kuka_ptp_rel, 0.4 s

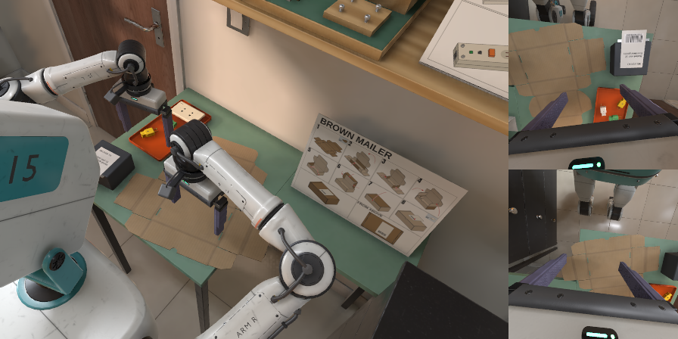R joints 115 18 -85 99 -64 98 -96, 372 -24 217, 0 0 -100, 0 100 0, 128. L joints 104 47 -82 89 -81 108 -121, 488 273 191, 0 0 -100, -27 96 0, 128. Torso joints 271. Base. Camera 68 -341 955, 53 31 -79, 60 -80 9

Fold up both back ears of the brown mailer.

R: PTP_REL {A1 -6.19, A2 1.24, A3 -3.72, A4 -9.45, A5 -7.69, A6 -0.75, A7 -17.28}
R: GRIP(88.0)
L: PTP_REL {A1 0.92, A2 2.06, A3 -6.70, A4 2.65, A5 0.64, A6 -5.98, A7 -0.41}
L: GRIP(88.0)
